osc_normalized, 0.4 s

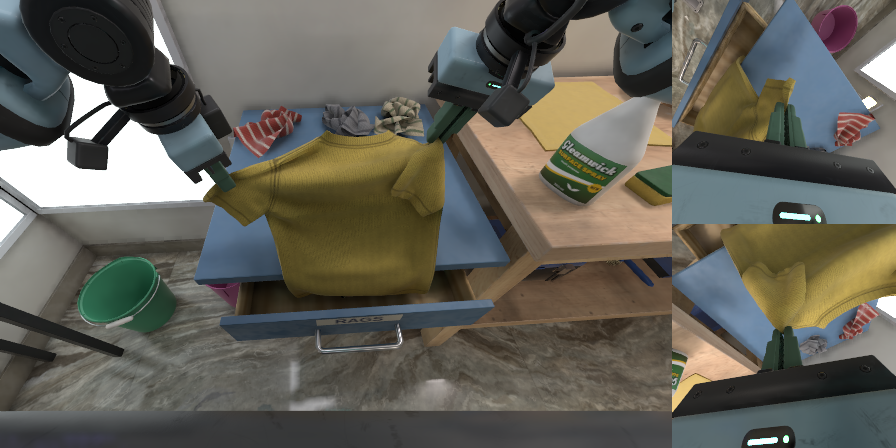R 536 -145 355, 33 17 -93, 7 98 20, 3. L 495 164 305, 21 -7 -97, 81 57 14, 3. Base. Head 0 52. Camera 208 0 567, 62 0 -79, 0 -100 0

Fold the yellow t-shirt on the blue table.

[0.239, 0.020, -0.217, -0.071, -0.116, -0.023, 0.91, 0.214, 0.014, -0.207, 0.069, -0.052, 0.005, 1.00, 0.000, 0.000, 0.000, 0.000, 0.000]
